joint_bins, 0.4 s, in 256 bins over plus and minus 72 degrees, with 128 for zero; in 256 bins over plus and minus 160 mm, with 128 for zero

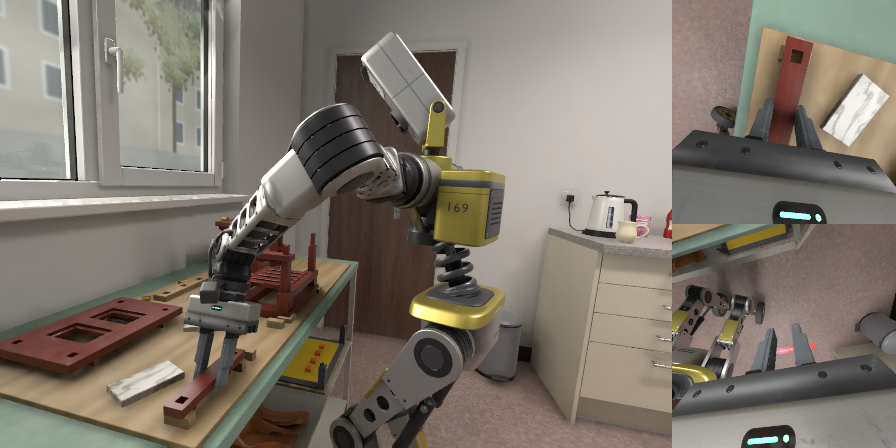R joints 101 87 -83 129 -78 103 18, 300 -341 241, 0 1 -100, 42 -91 -1, 22. L joints 75 115 -111 124 58 -71 -46, 153 532 38, -14 31 -94, 91 42 0, 29. Torso joints 377. Base. Camera -289 789 357, 62 -78 -13, -78 -62 5

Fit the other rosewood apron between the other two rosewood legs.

128 128 128 128 127 127 128 51 133 132 133 132 132 119 123 1 130 128 128 128
